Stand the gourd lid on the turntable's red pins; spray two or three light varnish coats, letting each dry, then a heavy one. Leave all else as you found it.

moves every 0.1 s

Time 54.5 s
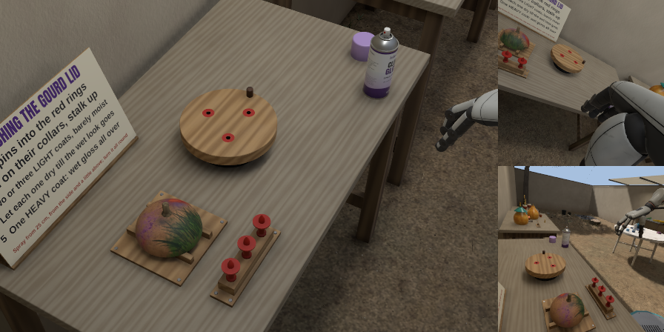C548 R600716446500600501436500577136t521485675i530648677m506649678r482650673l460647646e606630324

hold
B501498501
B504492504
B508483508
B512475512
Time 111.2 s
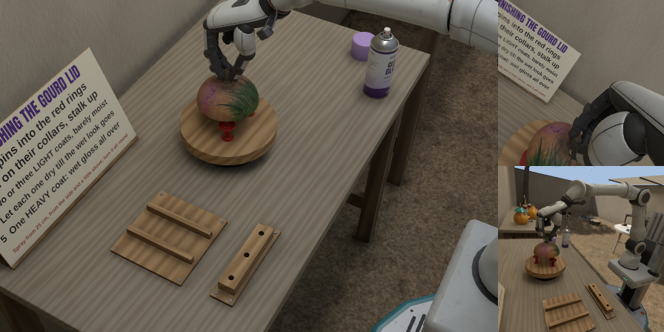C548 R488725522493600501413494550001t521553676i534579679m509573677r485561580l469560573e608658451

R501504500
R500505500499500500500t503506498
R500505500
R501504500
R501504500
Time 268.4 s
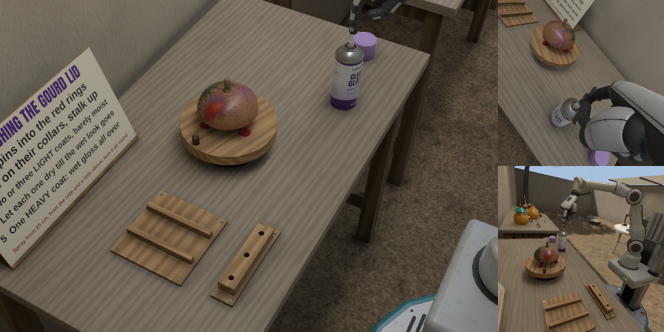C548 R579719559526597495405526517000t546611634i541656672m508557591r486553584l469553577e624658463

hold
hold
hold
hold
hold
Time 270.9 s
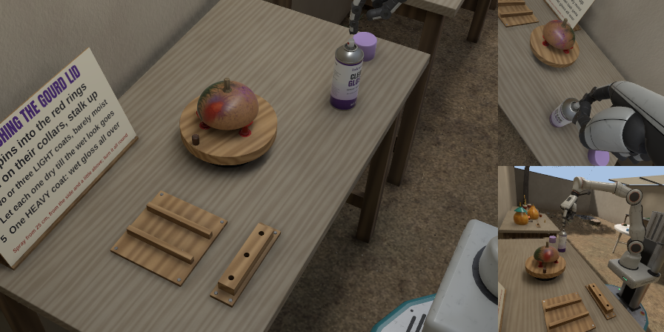C548 R579719559526597495405526517000t546611634i541656672m508557591r486553584l469553577e624658463

hold
hold
hold
hold
hold
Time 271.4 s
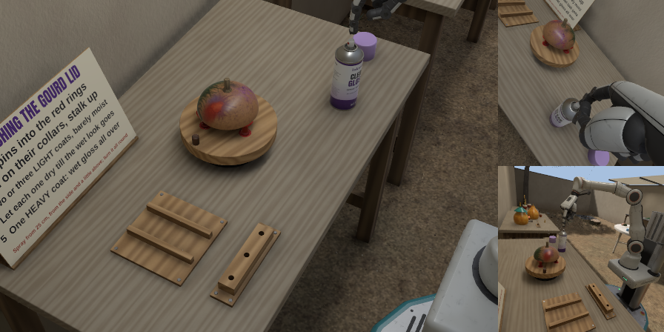C548 R579719559526597495405526517000t546611634i541656672m508557591r486553584l469553577e624658463

hold
hold
hold
hold
hold
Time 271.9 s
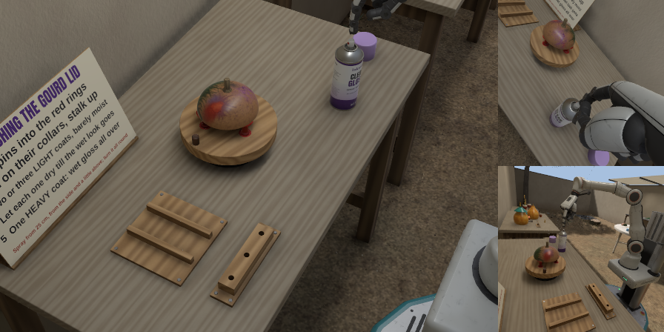C548 R579719559526597495405526517000t546611634i541656672m508557591r486553584l469553577e624658463

hold
hold
hold
hold
hold
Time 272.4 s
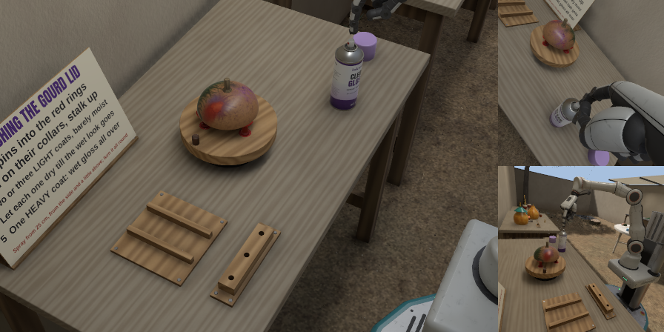C548 R579719559526597495405526517000t546611634i541656672m508557591r486553584l469553577e624658463

hold
hold
hold
hold
hold
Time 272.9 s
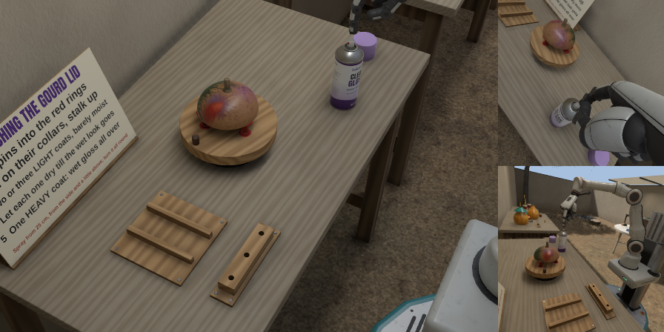C548 R579719559526597495405526517000t546611634i541656672m508557591r486553584l469553577e624658463

hold
hold
hold
hold
hold
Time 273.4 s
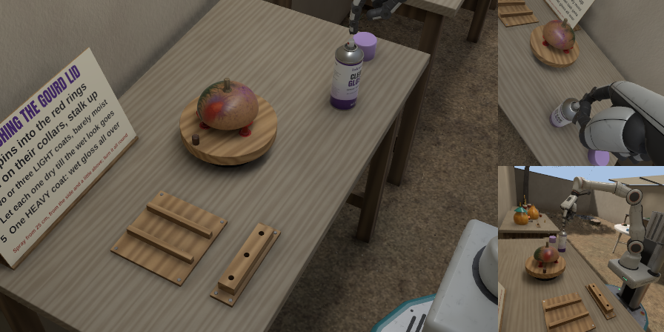C548 R579719559526597495405526517000t546611634i541656672m508557591r486553584l469553577e624658463

hold
hold
hold
hold
hold
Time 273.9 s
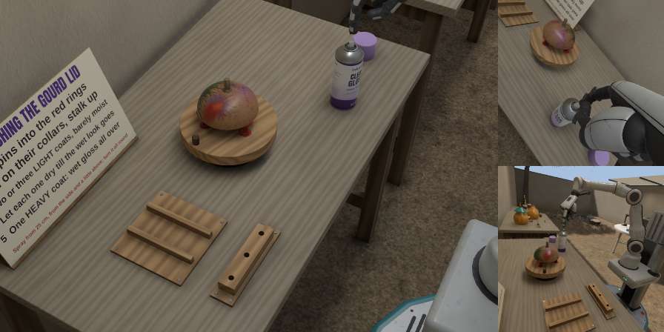C548 R579719559526597495405526517000t546611634i541656672m508557591r486553584l469553577e624658463

hold
hold
hold
hold
hold
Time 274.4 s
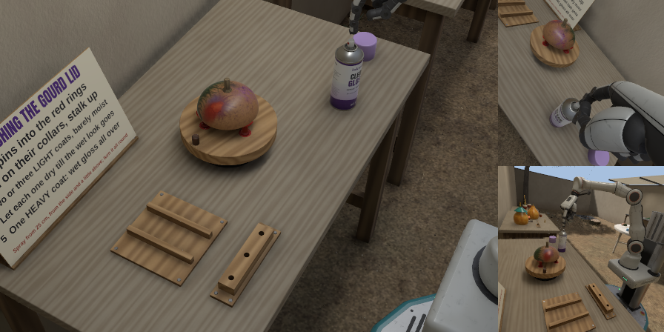C548 R579719559526597495405526517000t546611634i541656672m508557591r486553584l469553577e624658463

hold
hold
hold
hold
hold
